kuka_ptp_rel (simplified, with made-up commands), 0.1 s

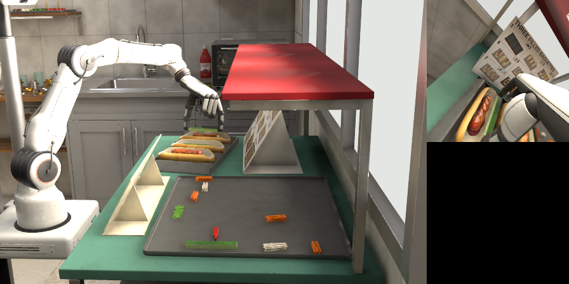R joints -54 25 74 -66 91 43, 533 436 87, -4 -18 -98, 98 -20 0, 78, tips 21 -2 177, 21 131 179, 9 64 90, -14 60 80, -31 60 72. Torso joints 341. Base. Camera 720 -1406 540, -8 96 -27, 100 8 -2

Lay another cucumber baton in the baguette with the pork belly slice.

GRIP(62.5)
